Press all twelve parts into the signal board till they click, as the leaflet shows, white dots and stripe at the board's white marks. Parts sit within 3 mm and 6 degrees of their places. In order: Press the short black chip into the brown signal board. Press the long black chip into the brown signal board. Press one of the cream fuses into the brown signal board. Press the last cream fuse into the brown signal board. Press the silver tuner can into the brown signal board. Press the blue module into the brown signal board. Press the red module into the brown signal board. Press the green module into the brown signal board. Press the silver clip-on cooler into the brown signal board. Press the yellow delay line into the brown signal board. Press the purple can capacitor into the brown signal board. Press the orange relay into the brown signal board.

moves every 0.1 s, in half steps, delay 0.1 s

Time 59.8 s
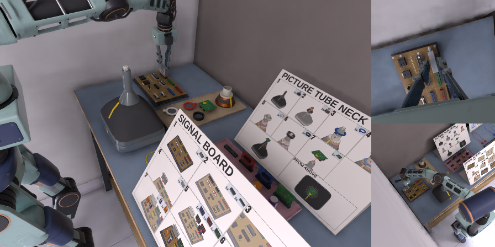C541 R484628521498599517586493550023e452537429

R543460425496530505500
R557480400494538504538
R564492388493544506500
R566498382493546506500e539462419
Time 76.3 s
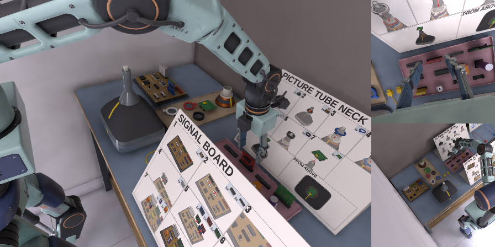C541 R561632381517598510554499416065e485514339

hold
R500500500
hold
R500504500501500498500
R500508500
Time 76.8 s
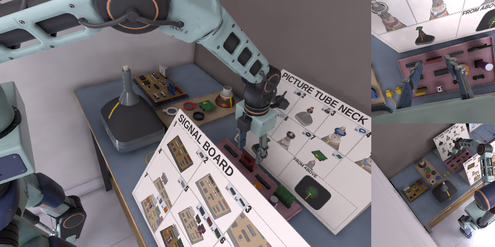C541 R561632381518598510554499416065e485514339

R500512500
R500516500
R500520500
R500520500501502498500
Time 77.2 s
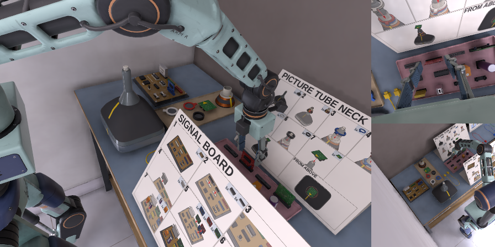C541 R561636381518598510554499416065e485516339

R500516500
R500510500
hold
R500502500
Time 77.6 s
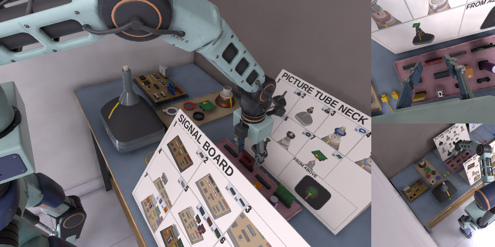C541 R561638381519598510554498416065e486517340

R500500500500500500480
hold
R500500500
hold
hold
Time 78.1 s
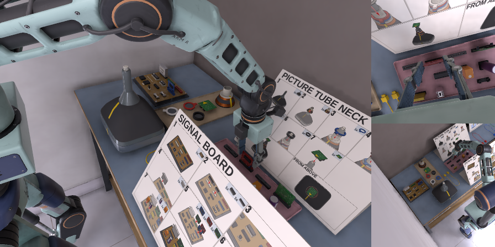C541 R561638381519598510554498416055e486517340

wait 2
R500498500
R500494500
R500488500
R500482500
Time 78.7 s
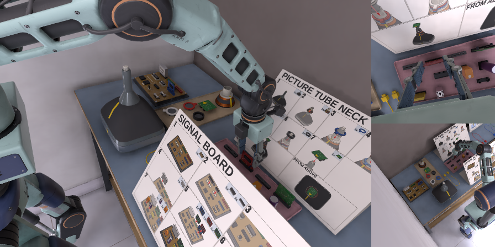C541 R561637381519598510554498416055e486516340

R500478500
R501478498
R501486498
R498494499
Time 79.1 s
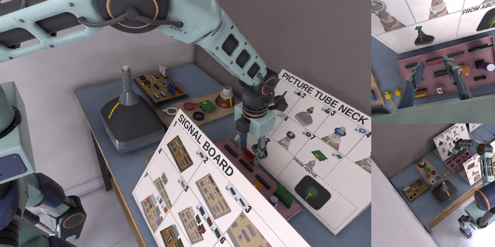C541 R561633381519598510553499416055e485513339

hold
hold
R497492507
R490480520
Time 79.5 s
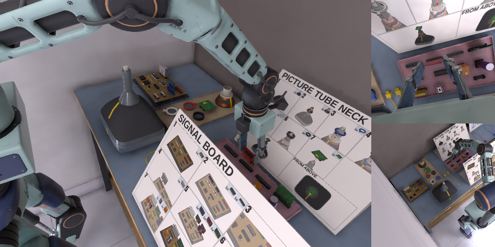C541 R560632381519598510553499416055e484513339

R474464548
R459454576499500502500
R444464603e483464554
R437482615
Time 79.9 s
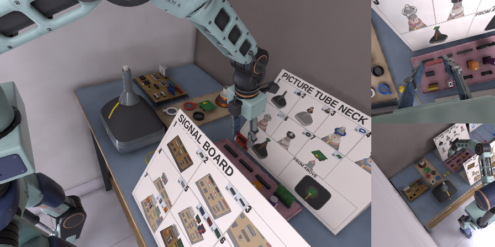C541 R552624397519598510553499415055e481505347

R435496620499500502500
R436498623
R434500622
R435500620499500502500
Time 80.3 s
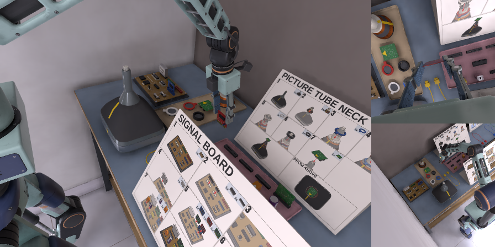C541 R538623423518598510553499415055e477502365

R434498622e478510577
R433500624e476514577
R436500619500502500500e474518576
R436498619
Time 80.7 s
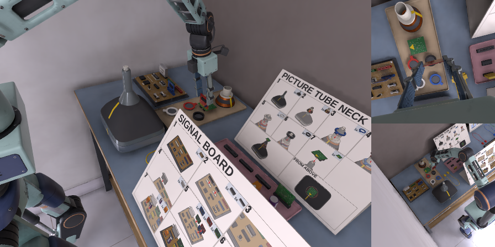C541 R524623449518598509553498415055e472505382

R434500622
R435502620
R436508619499500502500
R441514610
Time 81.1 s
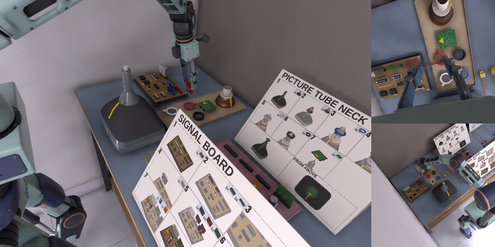C541 R508624478516598508552498415055e464513400

R453528587
R471534557
R486530531
R496516511
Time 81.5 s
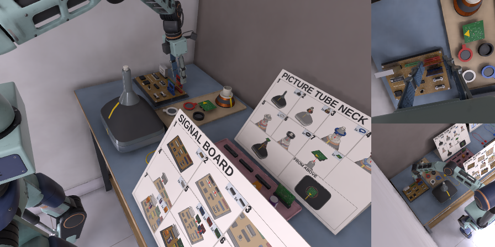C541 R503630489517598508552498415055e459524410

R500506500
R501502498
hold
hold
R500502500
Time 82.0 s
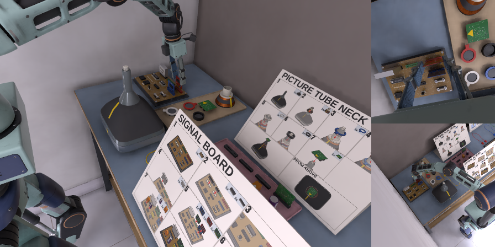C541 R503630489517598509552499415055e459525410

R500506500
R500508500
R500506500
R500506500
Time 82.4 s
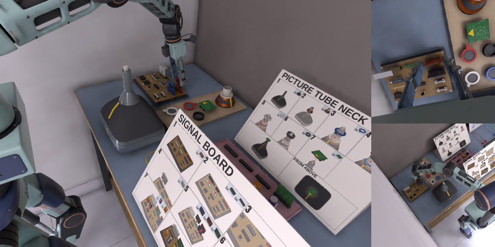C541 R503632489517598509552499415055e459525410

R500510500
R500512500
R500512500
R500516500500500500500
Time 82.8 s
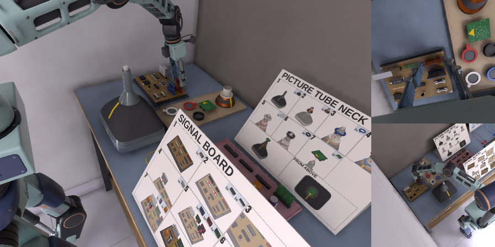C541 R503633490517598509552499415055e459526411

R500518500
R500520500
R500522500
hold
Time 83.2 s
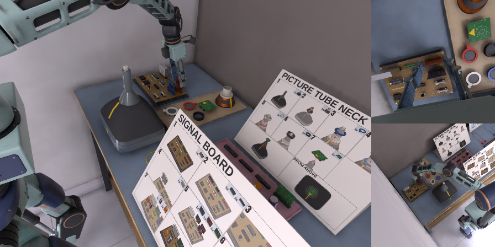C541 R503634490517598509552499415055e459527411

R500516500
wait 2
R500506500
R500500500
R500498500
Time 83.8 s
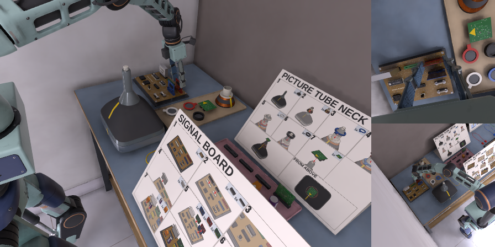C541 R503634490517598509552499415055e459527411

hold
hold
R500498500500500500514
R500498500500500500507
hold
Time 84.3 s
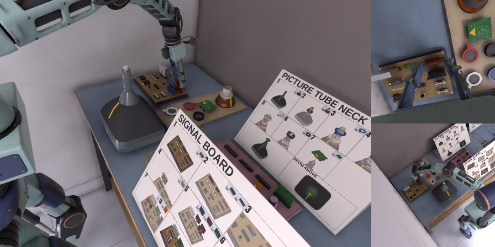C541 R503634490517598509552499415062e459527411

hold
R500496500e506500496
R500486500
R501474498
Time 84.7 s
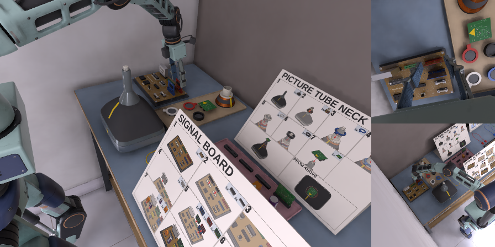C541 R503632490517598509552499415062e459526410

R501458496500502500500
R513458479498508499500
R527474455496514500500
R541490428496522500460
